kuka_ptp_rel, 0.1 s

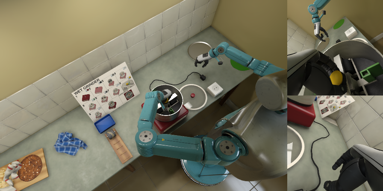R joints 38 29 -32 70 60 -60 -34, 549 -233 137, 0 0 -100, 71 70 0, 20, tips 15 23 124, 15 71 126, 6 43 75. L joints 86 52 -107 98 109 -38 -43, 446 182 224, 0 1 -100, -25 97 1, 33, tips 16 -23 124, 22 -70 125, 4 -71 125. Torso joints 452. Base. Camera 89 522 1289, 40 -21 -89, -57 -82 -7

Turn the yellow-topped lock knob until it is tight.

L: PTP_REL {A1 -1.47, A2 -2.86, A3 2.66, A4 -5.23, A5 3.40, A6 -7.90, A7 -11.37}
L: GRIP(18.1)
L: SET_thumb({thumb_x 0.0, thumb_y 1.5, thumb_z 0.5})
L: SET_middle({middle_x 0.3, middle_y -0.9, middle_z -0.3})
